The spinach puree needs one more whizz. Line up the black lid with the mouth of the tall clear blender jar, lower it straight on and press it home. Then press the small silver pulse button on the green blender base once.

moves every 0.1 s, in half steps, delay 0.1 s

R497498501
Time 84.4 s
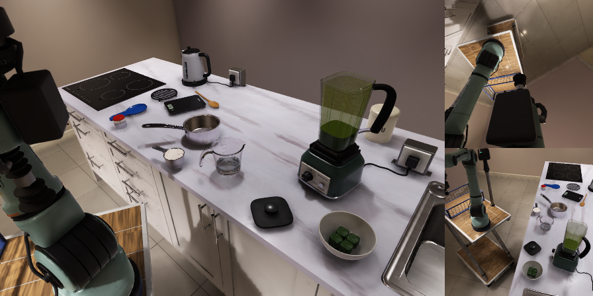C535 R461532285500600500528500404040e394511345

R503506508
R512518522
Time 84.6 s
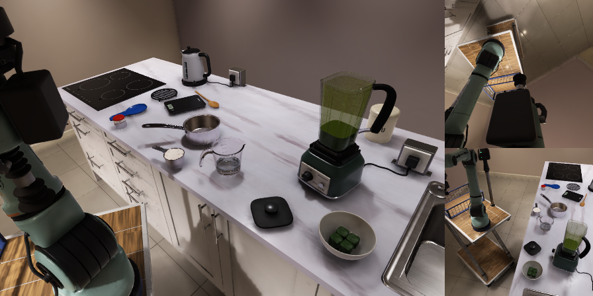C535 R461532285500600500528500404040e394511345

R520534541
R529550557
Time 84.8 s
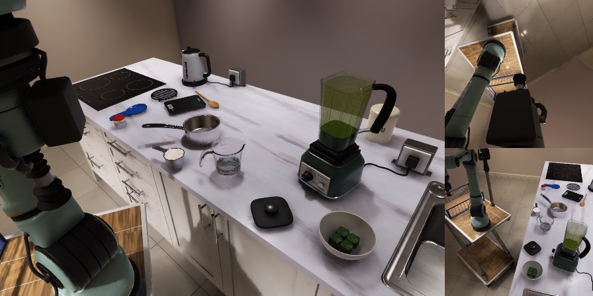C535 R463535288500600500528500404040e394512345

R536558567
R538562571
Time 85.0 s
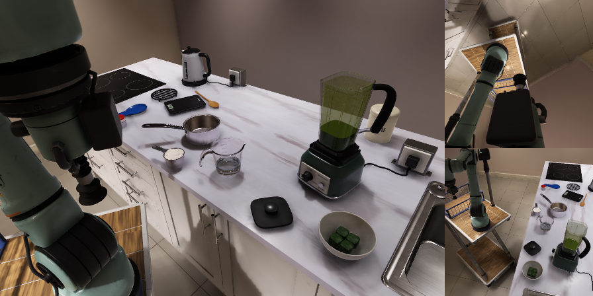C535 R468543297500600500528500404040e391513347

R537564573
R539564573
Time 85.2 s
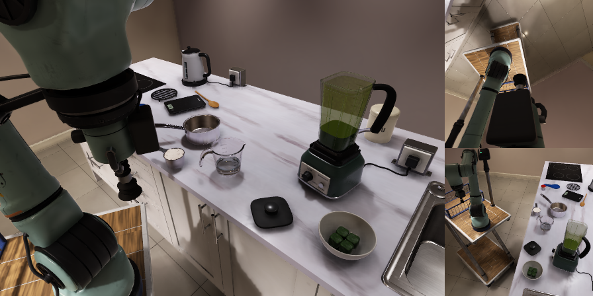C535 R472550305499600500528500404040e390513348

R539562573
R539562573
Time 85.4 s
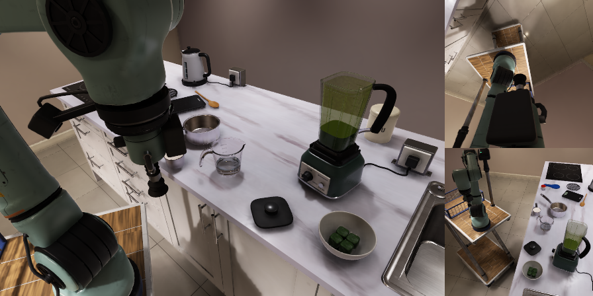C535 R476556311499600500528500404040e390513348

R540564572e517496502
R540564572
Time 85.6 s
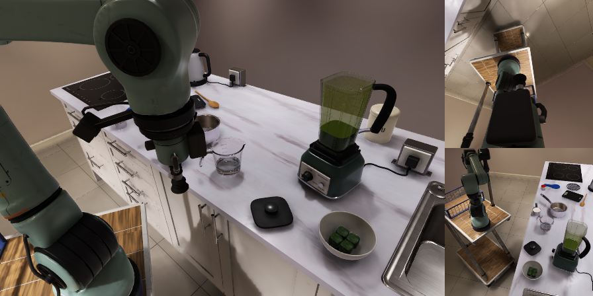C535 R480563320500600500528500404040e390513348

R540562572
R537562573
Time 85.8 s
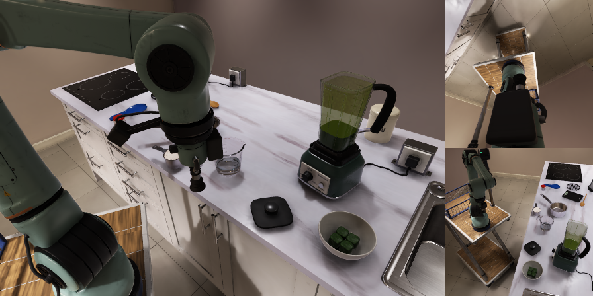C535 R485570328499600500528500404040e393512348

R539564573
R540564572
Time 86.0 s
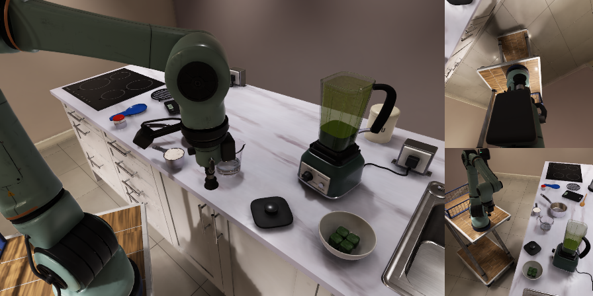C535 R491579338499600500528500404040e399510345

R540564572
R540562572
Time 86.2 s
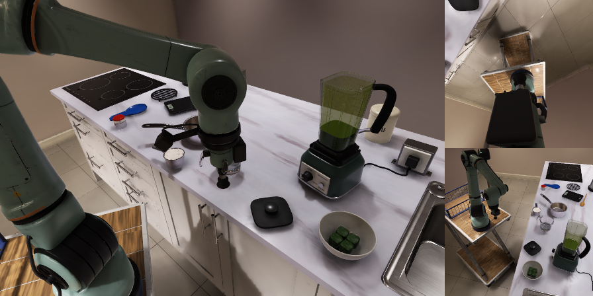C535 R494585344499600500528500404040e403510344

R539562573
R537564573
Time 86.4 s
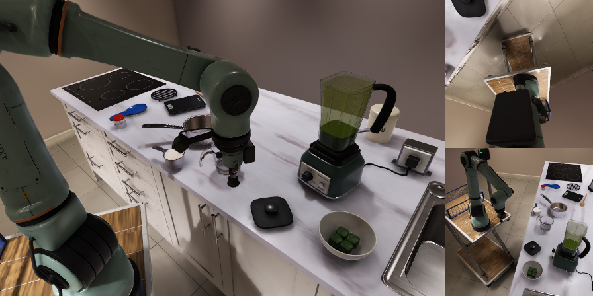C535 R499592352499600500528500404040e410509341

R538564571
R540564572
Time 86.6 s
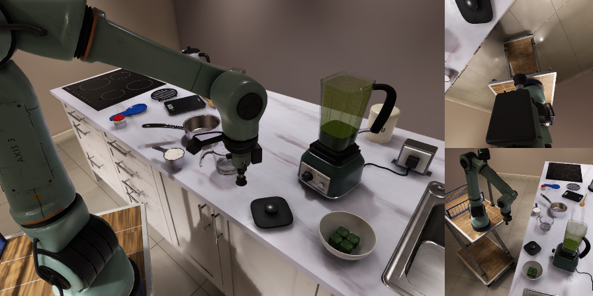C535 R503599360499600500528500404040e420508338

R540564572
R540564572
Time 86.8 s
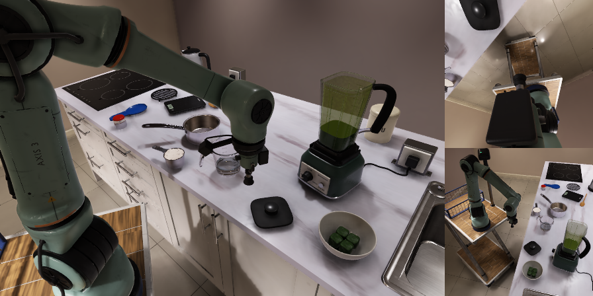C535 R509609370499600500528500404040e438510334

R540562572
R540562572
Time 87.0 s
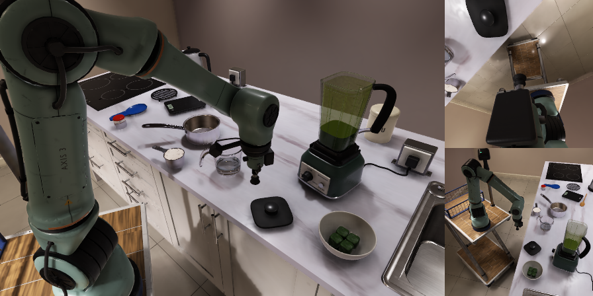C535 R512614376499600500528500404040e444511333

R540564572e604542516
R538566571e597548524
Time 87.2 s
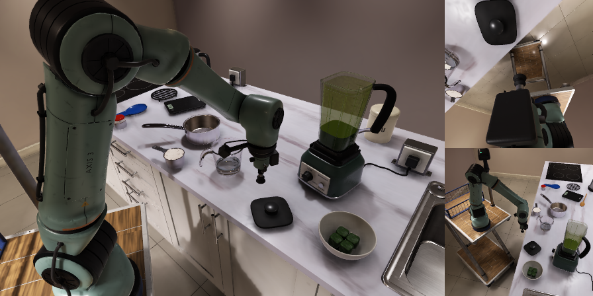C535 R517621385499600500528500404040e456515334

R536572563
R531580554
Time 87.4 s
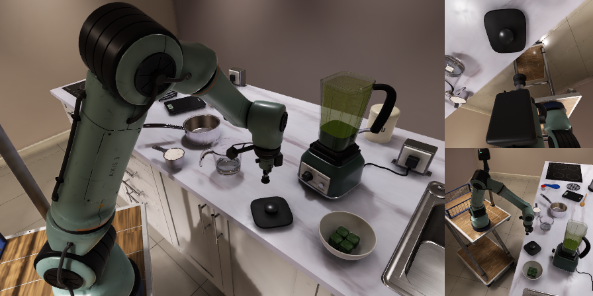C535 R521629392499600500528500404040e468520337

R524584541
R513582527
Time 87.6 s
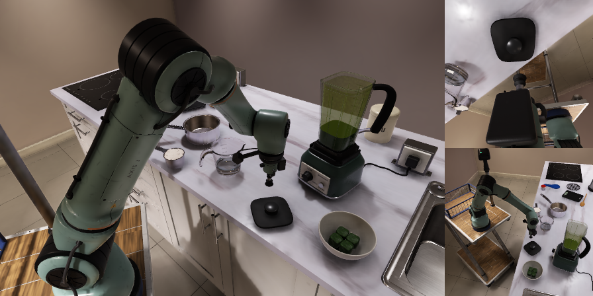C535 R525639398499600500528500404040e476526342

R506568514
R502546505
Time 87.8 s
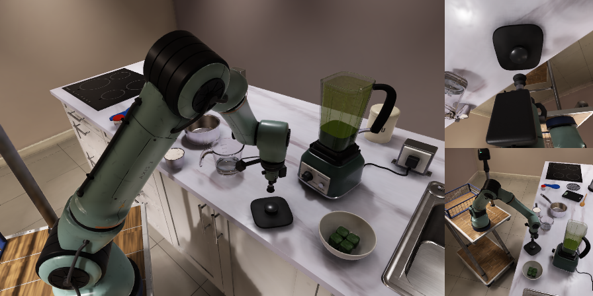C535 R526648401499600500528500404040e483532346

R497526501
R498512499e509508500
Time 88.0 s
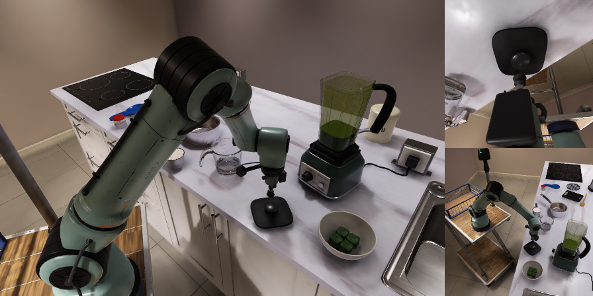C535 R526653401500600500528500404040e486535349

R498504499
hold
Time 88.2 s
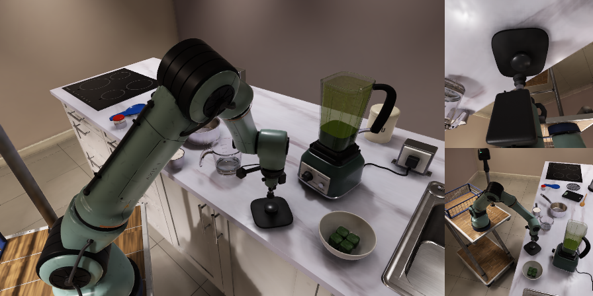C535 R526654401500600500528500404040e486535349

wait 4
R496496498
hold
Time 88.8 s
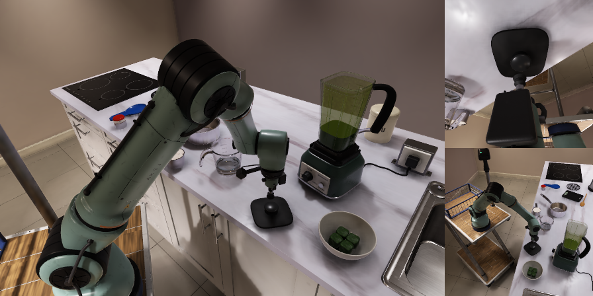C535 R526654401500600500528500404040e486535349

R496496498
hold
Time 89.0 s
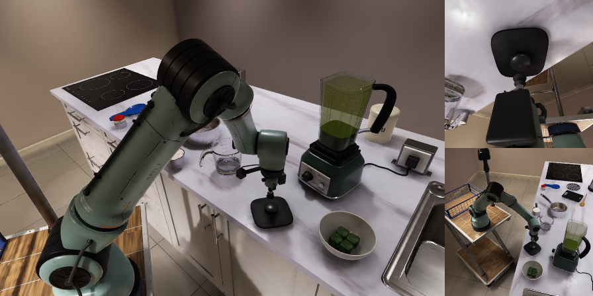C535 R526654401500600500528500404040e486535349

hold
R485508499500500496460
R470518496500500491500
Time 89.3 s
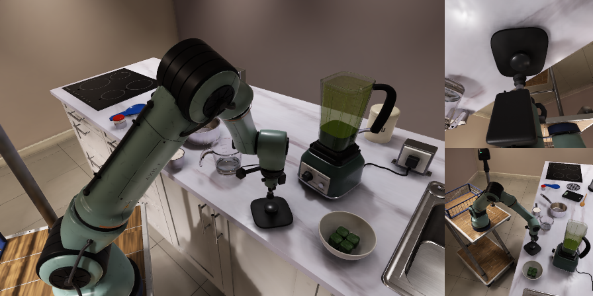C535 R526653401500600500528500404040e486535349

R460526495501500489500
R459534493501500489500
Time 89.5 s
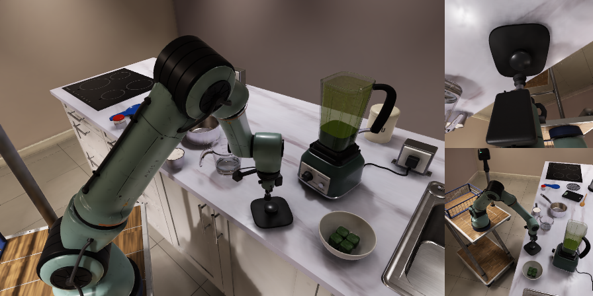C535 R523656401503600500528499404040e484534351

R470540494502500492500
R483542498
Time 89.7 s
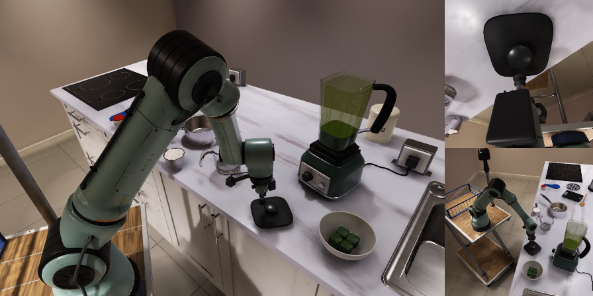C535 R519660400507600500528498404000e481533356

R494536499
R496526498
